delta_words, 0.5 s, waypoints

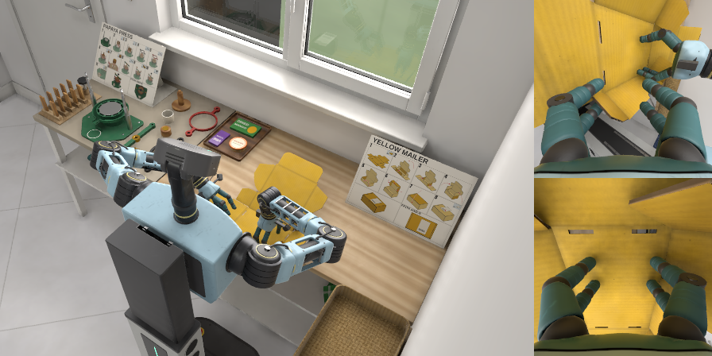R 46 1476 1094, 0 100 0, -56 0 -83, 70, tips 19 -43 131, 19 43 131, -19 43 131, -19 -43 131. L -117 1421 1169, 65 62 -44, 51 -79 -35, 49, tips 18 33 131, 19 -33 131, -19 -35 131, -19 33 131. Base. Camera 1492, 2 72 69, 100 -3 0

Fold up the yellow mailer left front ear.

R down 6 near 1 tipaway 0 open 1t500500500i500499501m500501500r500499501 L right 41 up 10 near 7 tipaway 0 open 1t500500500i500500500m500504500r500500500 B500500500
